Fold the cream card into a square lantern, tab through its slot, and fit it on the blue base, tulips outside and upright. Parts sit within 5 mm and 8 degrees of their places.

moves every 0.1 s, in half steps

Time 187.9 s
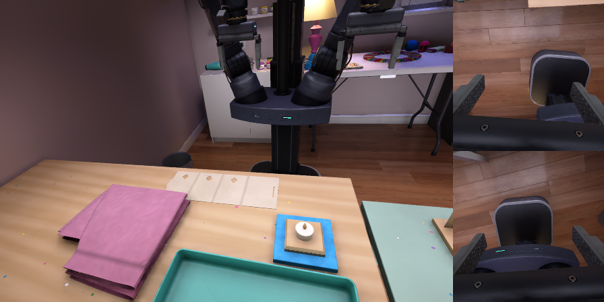C532 R508545445500600500407500538110e483478519 L588547407500600500407500538110e623480476

R500498502 L500498502
B504500500
B515500500
B529500500
B542501500
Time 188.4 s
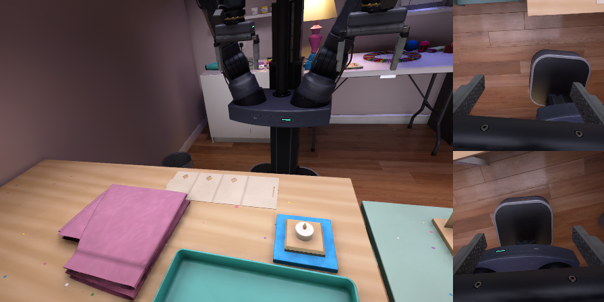C532 R505545437500600500407500538110e481478513 L585547399500600500407500538110e621480470

B551501501
B559501501
B559500500
B558500500
B551501500
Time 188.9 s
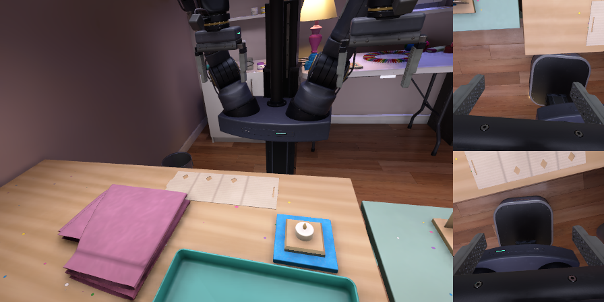C532 R494545410500600500407500538110e470478485 L574547372500600500407500538110e610480442

B543501500
B530500500
B516500501
hold
hold
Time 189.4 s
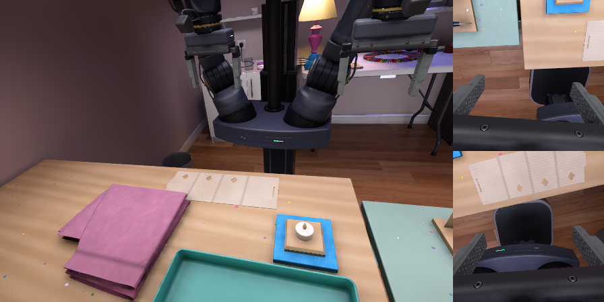C532 R490545398500600500407500537110e465478472 L570547360500600500407500537110e605479430

R500500502
hold
hold
hold
hold
R500500502 L500500502
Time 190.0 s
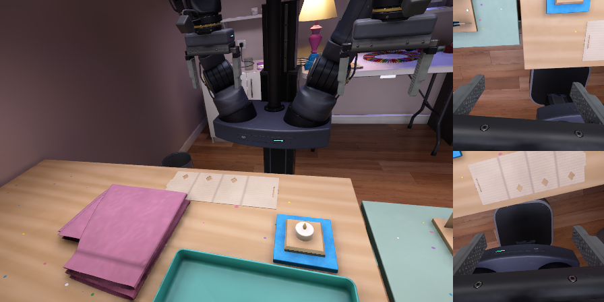C532 R490545398500600500407500537110e465478472 L570547360500600500407500537110e605480429

R500506502e500508498 L500506502e500508498
R500518502e500520500 L500518502e500520498
R498530502e500532500 L500530502e500532500
R500538502e500538500 L500538502e500538500
R500548502e500540498 L500548502e500540498
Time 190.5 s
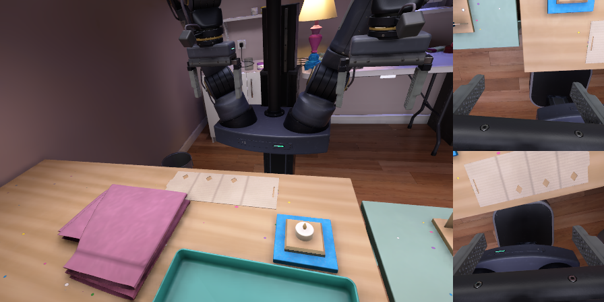C532 R490553398500600500407500537110e465484472 L570555360500600500407500537110e605486429

R500548502e500540498 L500548502e500540498
R498542502e500540500 L500540502e500540500
R500538504e500540500 L498538502e500540500
R500540504e500540500 L498538502e500540500
R500538502e500540500 L500536502e500540500
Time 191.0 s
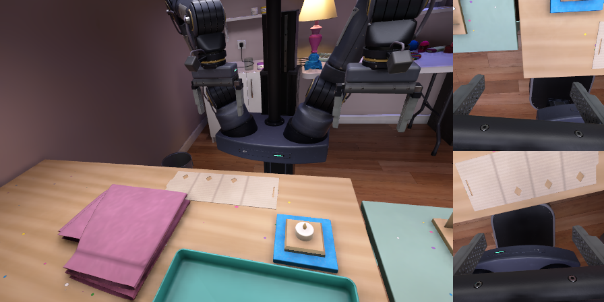C532 R490565398500600500407500537110e465495472 L570567360500600500407500537110e605496429

R498538502e500542500 L500538502e500542500
R500538502e500542500 L500538502e500540500
R500538502e500540498 L500540504e500540500
R500538502e500540498 L500538502e500540500
R500540502e500540500 L500538502e500540500
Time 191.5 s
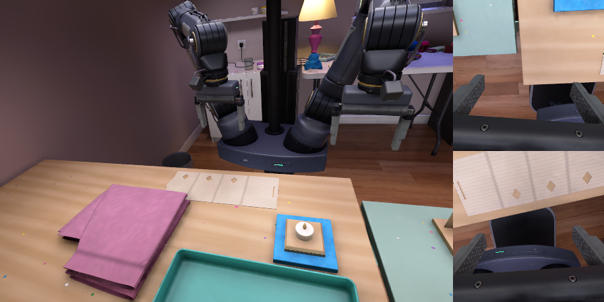C532 R490575398500600500407500537110e465506472 L570577360500600500407500537110e605508429

R500540502e502542500 L500540502e500542500
R500538502e500542500 L500538502e500542500
R500540502e500542500 L500540502e500542500
R498536502e500542500 L498534502e500542500
R498524502e500538500 L500524502e500538500
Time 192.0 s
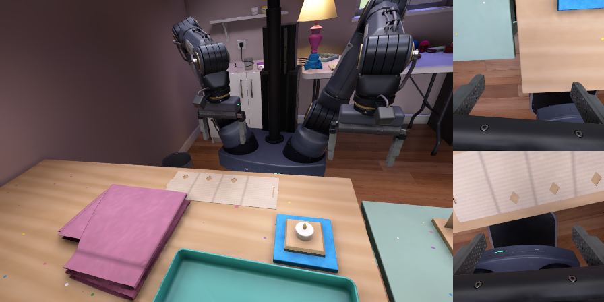C532 R489587398500600500407500537110e465517472 L570588360500600500407500537110e605519429

R500512502e500524500 L500512502e500524500
hold
hold
hold
hold
R498502502 L496500504498500500460
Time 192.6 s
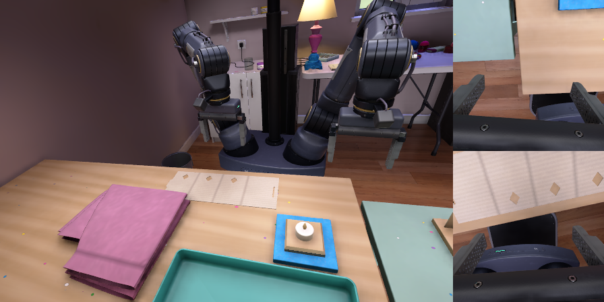C532 R490588398500600500407500537110e465520472 L570589360500600500407500537110e605522429

R494504503494498503500 L480502516494498503460
R487504506486496504500 L459504529489496505460
R481508508479494506500 L436506543481494508500
R475514509475494509500 L419508553475492511500
R475516509473492509500 L414510556473492511461
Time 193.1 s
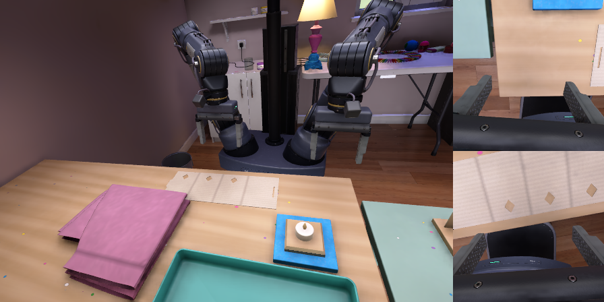C532 R486590399495599486406500534110e463520480 L557591368495599487406500533085e609522437

R472520505471492509500 L410514554473492513500
R470526501471494509500 L409520550473492513500
R472530497473494509500 L411526546473492513500
R471540491475492509500 L412538540475492513500
R472550487475492507500 L417546529477494511500
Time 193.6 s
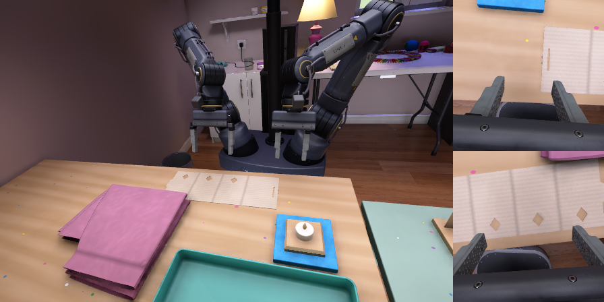C532 R478598399489591461404500527110e460521492 L533598381486591462404497527060e609522436

R478554482481496506500 L437550511483496508500
R486550479488498503500 L460548499489496507500
R492538481 L481538490
R495526489 L491526491
R497512494 L497512494
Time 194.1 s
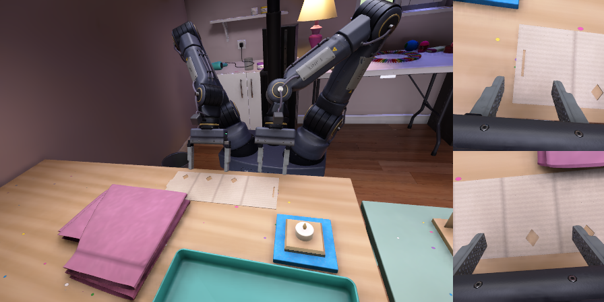C532 R474610394488587452403500525110e461521487 L522609381483587453403495525060e599521425

L502504500
hold
hold
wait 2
R502498502
R502496502
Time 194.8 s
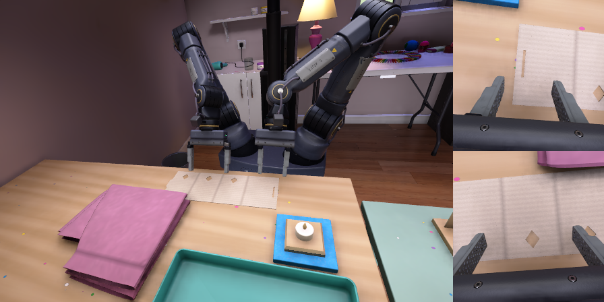C532 R474610393488587452403500525110e461521487 L522610381483587453403494525060e599521425

hold
L500498502
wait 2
R500516502 L498518502
R502530504498500502500 L494536503498500500500
R502530502 L494536503
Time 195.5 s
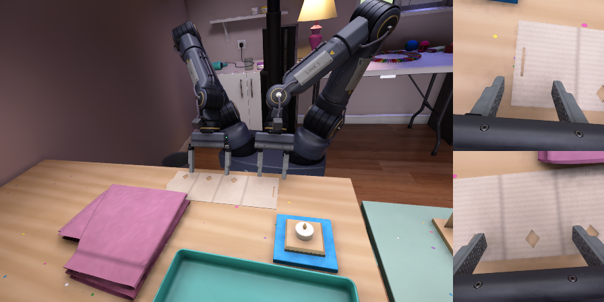C532 R474613394487586452403499525110e461521485 L522614381483586453403495524060e596521422

R502522502 L494524503
R500518502 L494516503
R500512502 L490506503
L487502506
R500506502 L487500506
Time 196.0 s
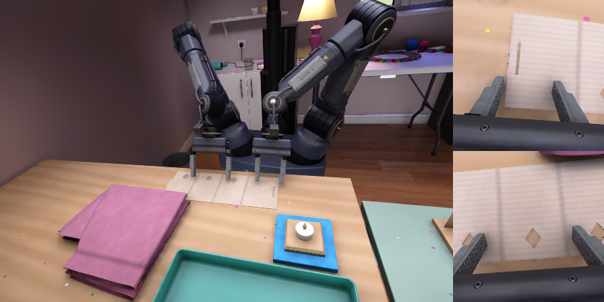C532 R474617394487586451403500525110e461520482 L520617382484586452403496524061e592522419

L490494503
L494490503
L502490500
L510496499500500502500
L510504499
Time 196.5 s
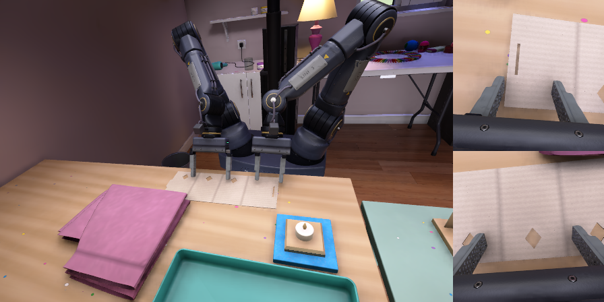C532 R474617394487586451403500525110e461521483 L520616382484586452403495524060e594522420

L502508500
L492504503
L485498506
L486488504
L488476503
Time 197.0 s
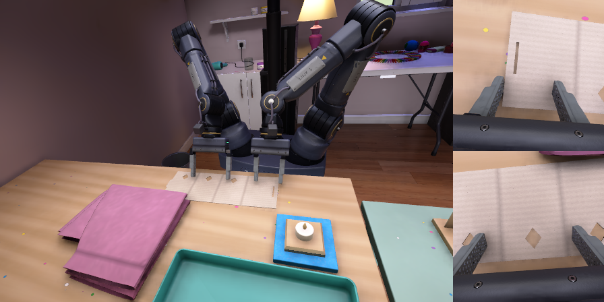C532 R474617394487586451403500525109e461521483 L519616382485586452403496524062e592522419

L488466503
L487462506
L481460506
L475460507500502504500
L469466508501502512500
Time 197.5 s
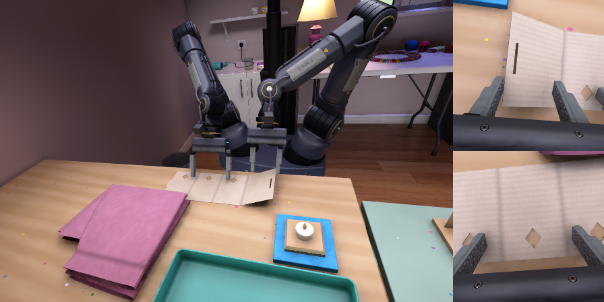C532 R474617394487586451403500525109e461521483 L517607383485586452403496524062e594521422

L463476510504502520500
L465492512503500524500
L469504514499498526500
L476518517497498527500
L480526518497498525500
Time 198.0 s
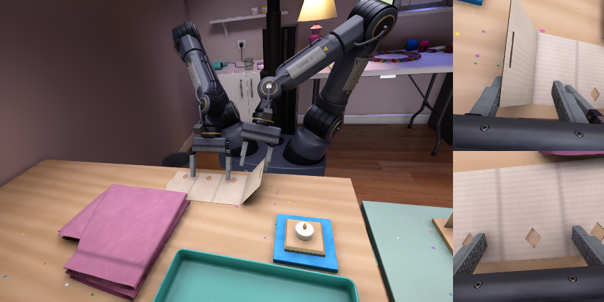C532 R474617394487586451403500525109e461521483 L508606386468582452406477523060e595521423

L486528516496498521500
L489526513498500516500
L495514509
hold
hold
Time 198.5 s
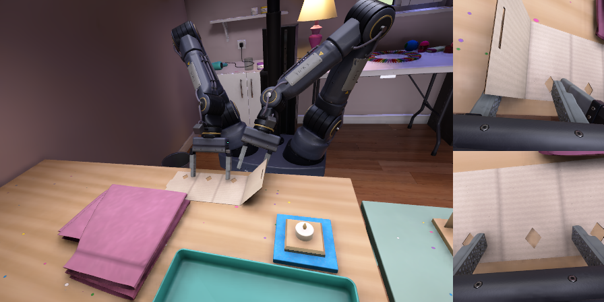C532 R474617394487586451403500525109e461521483 L506611389459577451409466523060e594521422

L504500500500500500460
L506500499500500500460
L504498502500500500460
hold
L500500500500500500460
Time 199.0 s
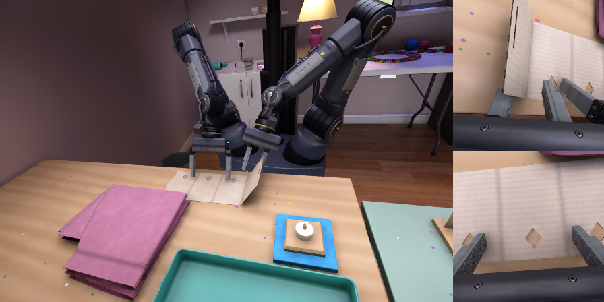C532 R474617394487586451403500525109e461521482 L507611389459577451409466523028e594521423

L500500500500500500465
hold
hold
hold
R502492516502500502476 L505492509501500508500
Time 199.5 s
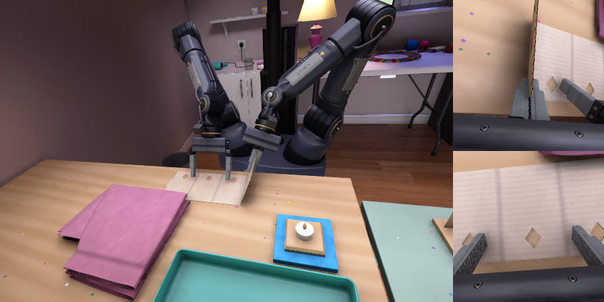C532 R474617394487586451403500525110e461521483 L507611389459577451409465523001e594521423

R501476530 L508482517504500518500
R501454542498500500500 L513472525507498525500
R499442548496504498500 L513468529510498531500
R495436547496506496500 L511466527512498535500
R493436541493508495500 L508466521514496535500
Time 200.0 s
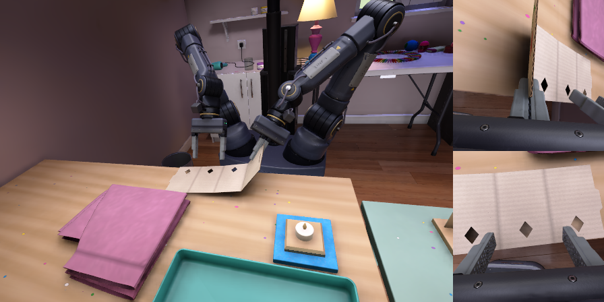C532 R473603405487585449404502528085e459524502 L510603395440567456422440517001e608522435

R490436533491510495500 L504464516516494532500
R487436526489512495500 L502464514516494532500
R484434518489514493500 L499466508517494530500
R481434512489516491500 L496466504519492530500
R478432504487518491500 L492462501519490530500
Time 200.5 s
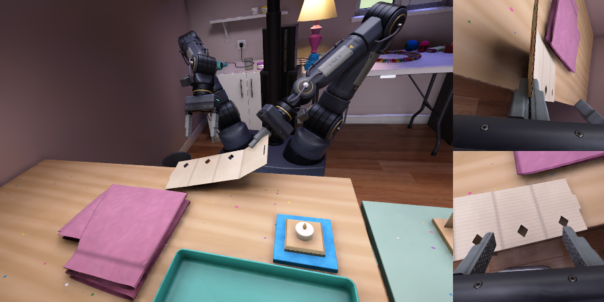C532 R469586411485580442409512539085e458530519 L509594397425554462442419500001e617525445

R475434497485520492500 L492464497519488528500
R472434487483522492500 L487464493521488526500
R469434479483524492500e500500500 L485466490523486524500
R467436472483524494500 L482466486525486523500
R466436464483524494500 L480466484525484521500
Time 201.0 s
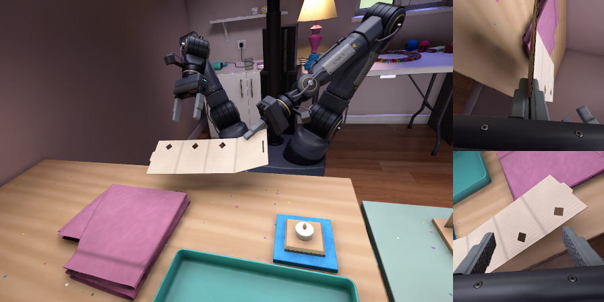C532 R461568406478572434420525555085e459531521 L505584395418543462464410475001e617525447

R465436456483524494500 L476466483526484519500
R462442450483524496500 L475468479528484517500
R461444442483524496500 L473468479528484515500
R463448438485524496500 L475468477527484511500
R462452432486522500500 L473470473529484511500
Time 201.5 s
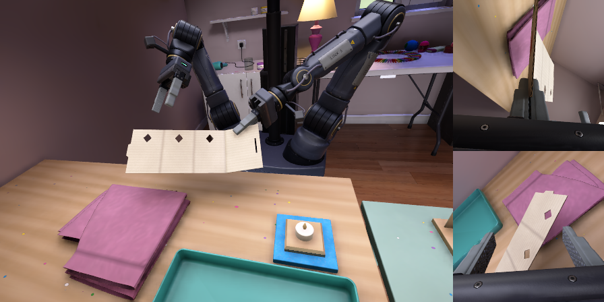C532 R450552390465564431436538567085e460525509 L498576389419543461482417448001e613523442

R466458427488520501500 L471472473531484511500
R465466425490520501500 L473476475531484509500
R470472427490518503500 L473478477531486509500
R472480429492514505500 L473480477531486509500
R474488428496512504500 L473482479531484509500
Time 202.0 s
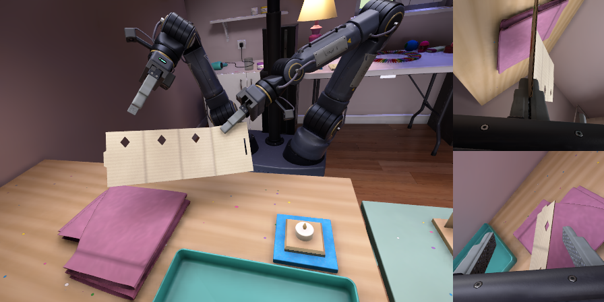C532 R441545370453558433446541574085e460521489 L490570382421548463497436423001e607522434

R476496426499510506500 L474484481531484509500
R480502432501508506500 L476486483529486509500
R486506445501506506500 L480490486525488509500
R491508459503502506500 L487494489521490506500
R495506474503500506500 L491494495515494504500
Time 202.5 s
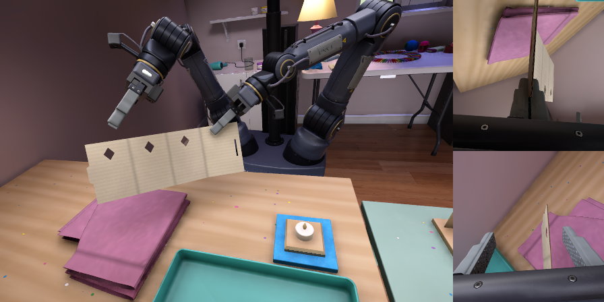C532 R437546354446556437449537577085e461522469 L484567377422552466510457410001e601521428

R496506484 L494496497508496503500
hold
hold
R500498502 L500498502500500500500
hold
R498504502500500500460
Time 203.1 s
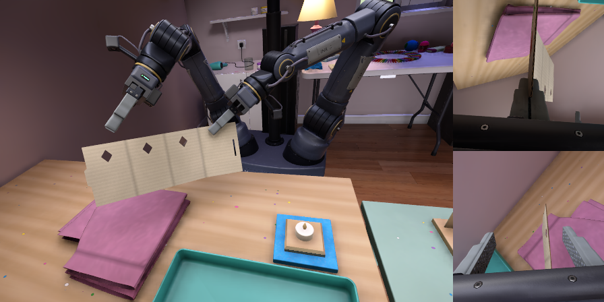C532 R436547352446556437448537577085e461522467 L483567377422552466512460409001e600521427

R483528508500504498460
R467554510500506498460
R472556501500504498460
R487544493500500500460
R497524494500500500460
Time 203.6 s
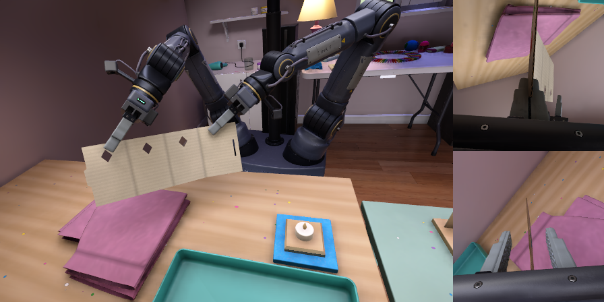C532 R430559352445557439451537579036e460523467 L483567377422552466512459409001e600521427

R500506500500500500460
R500498502500500500471
hold
hold
hold
hold
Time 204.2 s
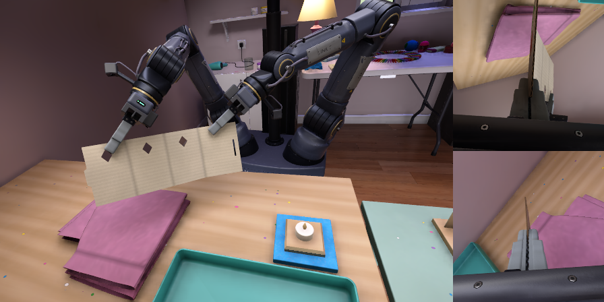C532 R430560352445557439451537579001e460523466 L483567377422552466512459409001e600521427

R506498501500492502500 L505500506500502498500
R512498501501482506500 L509500509500508496500
R518496502499474510500 L511502511502512496500
R522496502497470512500 L511502511501514494500
R524496501498466514500 L511502513499516494500
